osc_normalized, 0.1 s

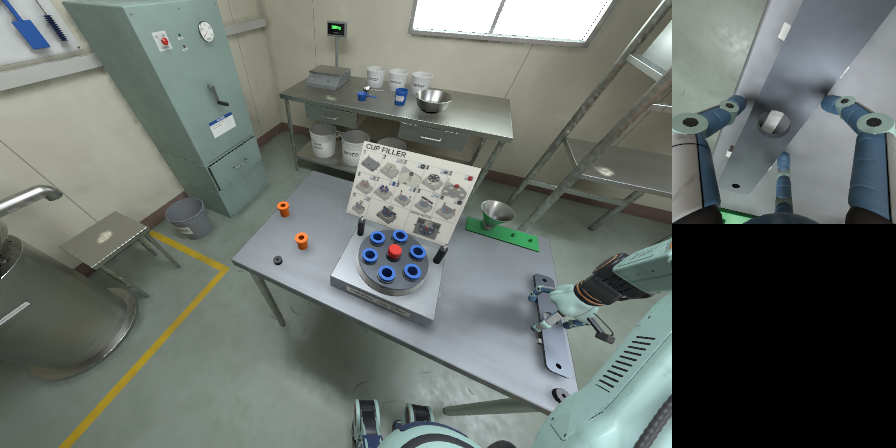R 332 -394 18, 0 0 -100, 37 93 0, 95, tips 0 -56 147, 48 27 147, -48 27 147. Base. Camera 52 216 706, 66 5 -75, 7 -100 0

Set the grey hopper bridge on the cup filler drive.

[0.000, 0.000, 0.000, 0.000, 0.000, 0.000, -0.23, 0.000, 0.039, 0.000, -0.036, -0.019, 0.000, 0.033, -0.013, 0.000, 0.000, 0.000, 0.000]
